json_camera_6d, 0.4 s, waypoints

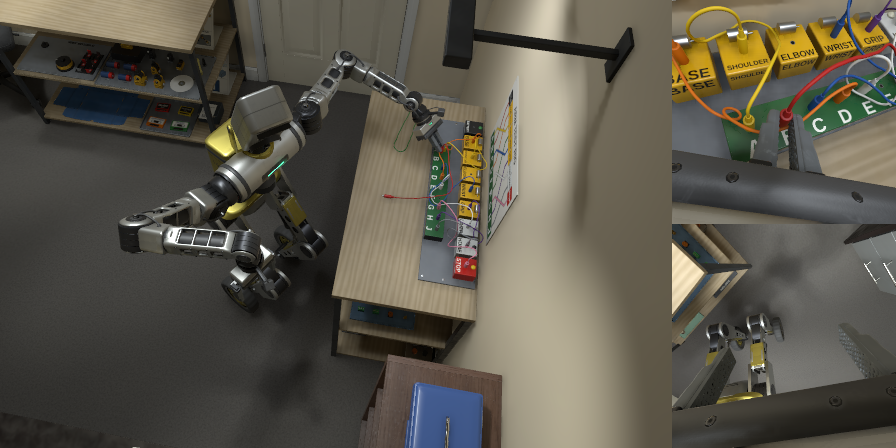R -218 156 1399, -3 49 87, -64 66 -39, 110. L 396 -291 1953, 55 75 36, -65 66 -39, 12. Base. Camera 1634, 3 -49 -87
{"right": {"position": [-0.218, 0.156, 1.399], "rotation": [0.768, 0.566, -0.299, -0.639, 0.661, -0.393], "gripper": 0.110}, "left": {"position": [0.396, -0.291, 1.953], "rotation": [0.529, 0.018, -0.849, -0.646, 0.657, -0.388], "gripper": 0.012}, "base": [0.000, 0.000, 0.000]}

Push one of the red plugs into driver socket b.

{"right": {"position": [-0.218, 0.156, 1.399], "rotation": [0.769, 0.566, -0.298, -0.639, 0.661, -0.393], "gripper": 0.110}, "left": {"position": [0.403, -0.275, 1.963], "rotation": [0.535, 0.028, -0.844, -0.647, 0.656, -0.389], "gripper": 0.000}, "base": [0.000, 0.000, 0.000]}
